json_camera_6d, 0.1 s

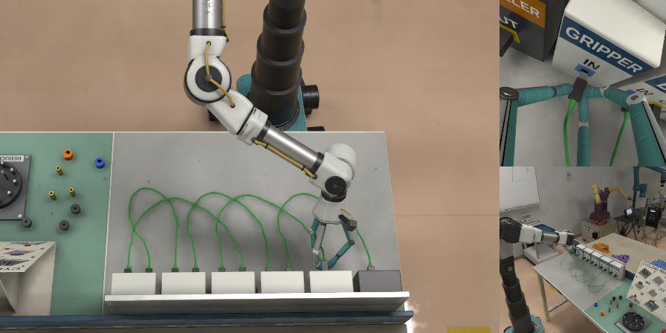R 178 245 1765, -9 86 50, -100 -8 -5, 7, tips 0 -21 198, 5 2 199, -2 3 199. Base. Camera 1753, 4 -41 -91
{"arm": {"position": [0.178, 0.245, 1.765], "rotation": [0.001, 0.498, -0.867, -0.996, -0.081, -0.048], "gripper": 0.007, "thumb": [0.000, -0.021, 0.198], "index": [0.005, 0.002, 0.199], "middle": [-0.002, 0.003, 0.199]}, "base": [0.000, 0.000, 0.000]}

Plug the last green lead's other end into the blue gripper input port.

{"arm": {"position": [0.179, 0.250, 1.763], "rotation": [0.001, 0.499, -0.867, -0.996, -0.079, -0.047], "gripper": 0.038, "thumb": [0.000, 0.004, 0.189], "index": [-0.030, -0.018, 0.178], "middle": [0.032, -0.018, 0.179]}, "base": [0.000, 0.000, 0.000]}
